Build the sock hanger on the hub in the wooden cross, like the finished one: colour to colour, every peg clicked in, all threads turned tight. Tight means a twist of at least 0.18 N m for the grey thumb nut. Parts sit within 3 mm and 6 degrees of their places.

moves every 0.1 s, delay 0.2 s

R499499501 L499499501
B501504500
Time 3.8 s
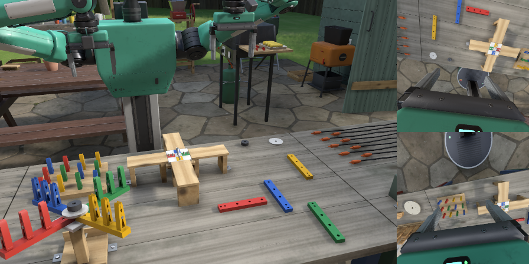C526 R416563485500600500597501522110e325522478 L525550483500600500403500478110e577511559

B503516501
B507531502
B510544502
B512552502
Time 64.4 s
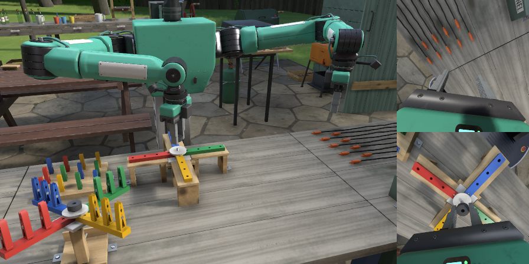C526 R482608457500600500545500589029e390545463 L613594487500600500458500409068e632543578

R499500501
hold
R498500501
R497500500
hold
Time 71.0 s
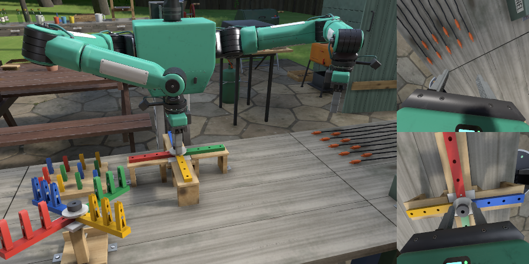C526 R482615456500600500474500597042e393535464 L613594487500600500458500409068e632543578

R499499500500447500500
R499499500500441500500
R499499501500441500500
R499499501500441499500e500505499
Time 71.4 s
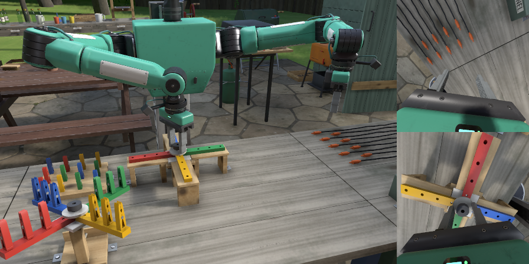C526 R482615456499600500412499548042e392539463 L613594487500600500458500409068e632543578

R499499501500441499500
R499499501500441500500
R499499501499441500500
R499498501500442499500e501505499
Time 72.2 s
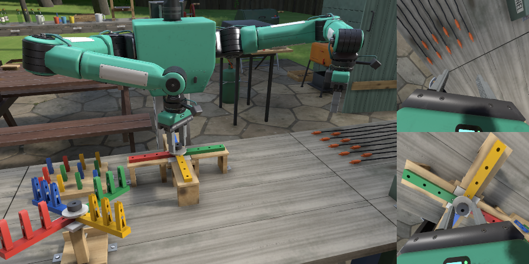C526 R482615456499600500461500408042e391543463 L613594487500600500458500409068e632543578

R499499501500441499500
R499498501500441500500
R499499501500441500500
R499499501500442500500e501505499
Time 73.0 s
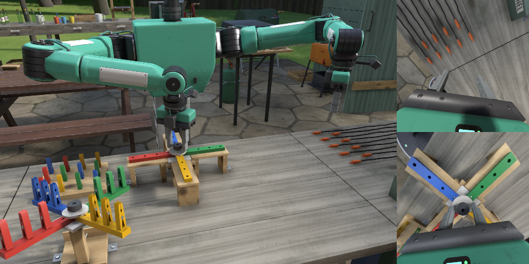C526 R482614456499600500600501492042e390547462 L613594487500600500458500409068e632543578

R499499501500455500460
R499499501500479500460
R499499501500495500471
hold
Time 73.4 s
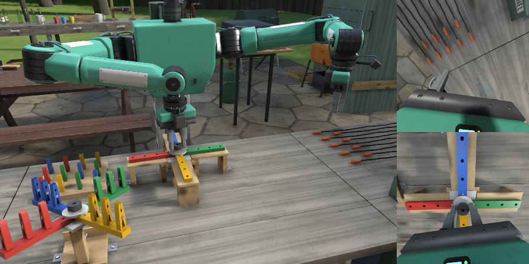C526 R482614456500600500590500543029e390548462 L613594487500600500458500409068e632544578

R498499501500513500500
R498499500500537500500e500496500
R498499500500554500500
R499500501500558500500
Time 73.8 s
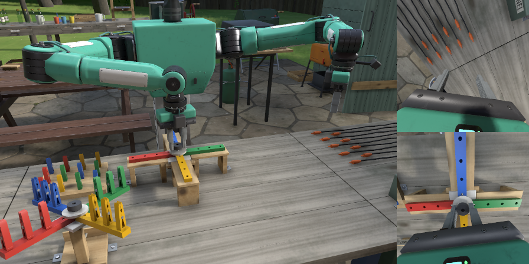C526 R482614456500600500600500508029e390547462 L613594487500600500458500409068e632543578

R499500501500559500500
R498500501500559500500e503495500
R498500500500559500500
R498500500500559500500
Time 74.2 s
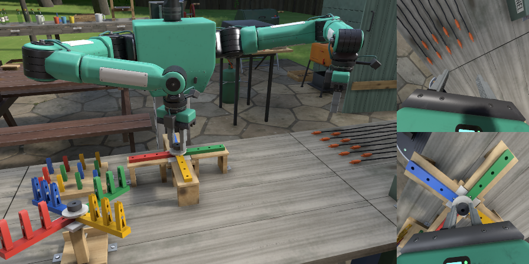C526 R482614456500600500576500435029e390545463 L613594487500600500458500409068e632543578

R498500501500560500500
R498500501500559500500e503496500
R498500501500559500500
R498500501500559500500
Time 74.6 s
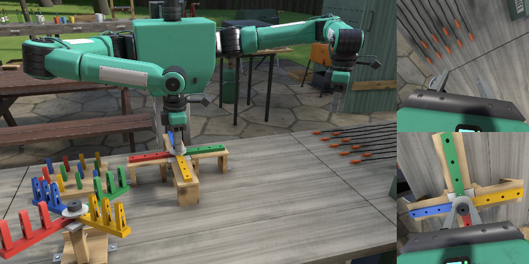C526 R482614456500600500486500401029e390544463 L613594487500600500458500409068e632543578

R498500501500559500500e504495500
R498500501500559500500
R498500501500559500500
R498500501500559500500e505495500
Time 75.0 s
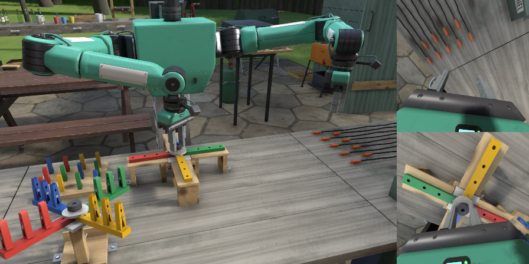C526 R482614456500600500420500439029e391542463 L613594487500600500458500409068e632543578

R498500501500559500500
R498500501500559500500
R498500501501560500500e504492501
R499500501501560500500
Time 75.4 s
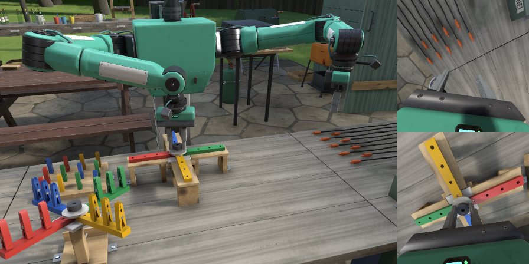C526 R482614456500600499403500524029e391540463 L613594487500600500458500409068e632543578

R499500501500559501500
R498500501500559500500
R498500501500546500500
R498500501500522500500
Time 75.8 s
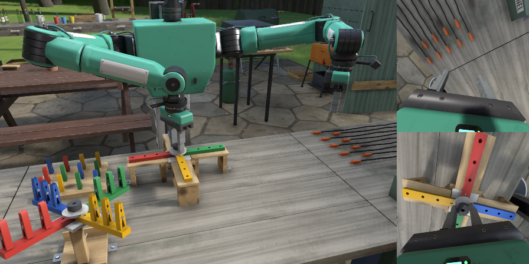C526 R482614456500600500458500591029e392536464 L613594487500600500458500409068e632543578

hold
hold
R499500501500500500513
hold
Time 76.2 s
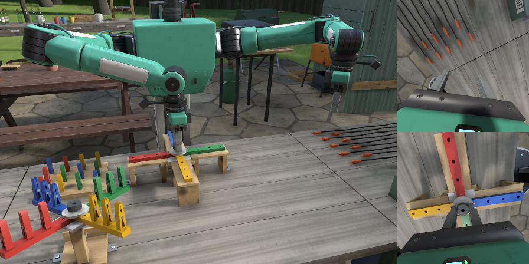C526 R482614456500600500477500597029e392536464 L613594487500600500458500409068e632543578

hold
hold
R499499500500495500500
R499499500500475500500
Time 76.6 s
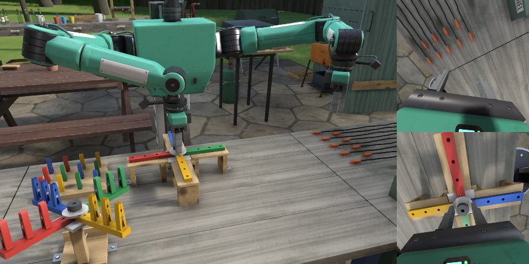C526 R482615456500600500476500597042e392536464 L613594487500600500458500409068e632543578

R499499501500453500500e499504499
R499499501500443500500
R499499501500441500500
R499500501500441500500
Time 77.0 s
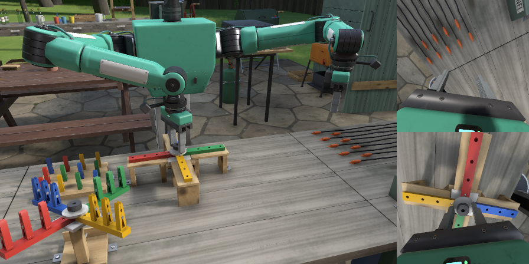C526 R482615456499600500426500568042e392537464 L613594487500600500458500409068e632543578

R499499501500441499500e499506499
R499499501500441499500
R498499501500441500500
R498500501500440500500
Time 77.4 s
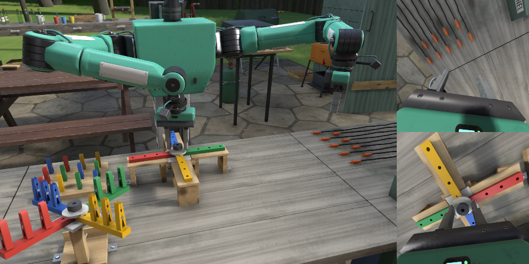C526 R482614456500600500401500486042e391540463 L613594487500600500458500409068e632543578

R499499500500441500500e500505499
R499499501500441500500
R500499501500441499500
R499500501500440499500e501506499
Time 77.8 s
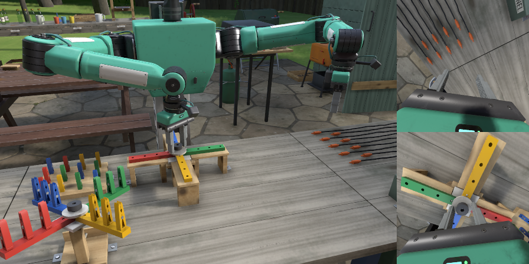C526 R482614456499600500449500414042e391543463 L613594487500600500458500409068e632543578

R499499500500441500500
R499499501500441500500
R499499501500441499500e499503500
R499499501500441499500
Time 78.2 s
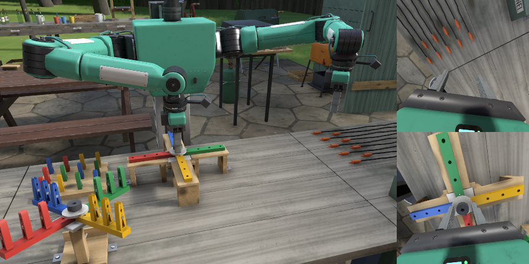C526 R482615456499600500536500407042e391545462 L613594487500600500458500409068e632543578

R499499501500441500500
R499499501500441500500
R499499500500441500500e501504499
R498499500500441500500
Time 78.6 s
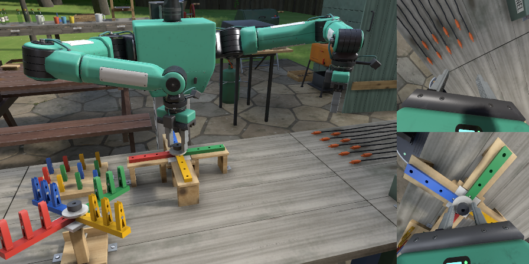C526 R482614456499600500595501469042e390547462 L613594487500600500458500409068e632543578

R499499501500445500460
R499500501500465500460
R499500501500487500467
hold
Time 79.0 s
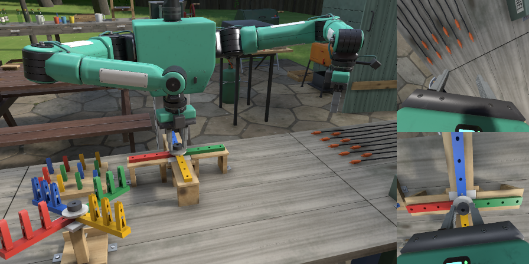C526 R482614456499600500591501541028e390548462 L613594487500600500458500409068e632543578

R498500501500505499500
R498500501500525500500e502497500
R499500501500547500500
R499500501500558500500
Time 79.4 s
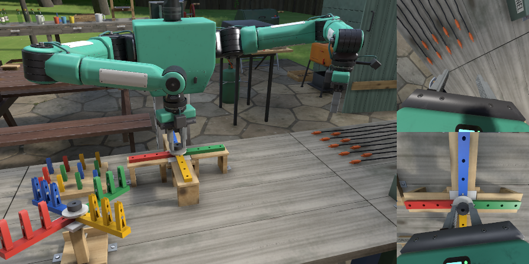C526 R482614456499600500596501529028e390548462 L613594487500600500458500409068e632543578

R498500501500560500500e502496500
R498500501500559500500
R498500501500559500500
R498500501500559500500
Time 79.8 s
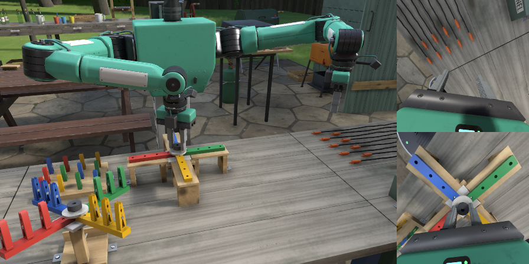C526 R482614456500600500583500444028e390546462 L613594487500600500458500409068e632543578

R498500501500559500500e504495500
R498500501500559500500
R498500501500559500500
R498500501500560501500
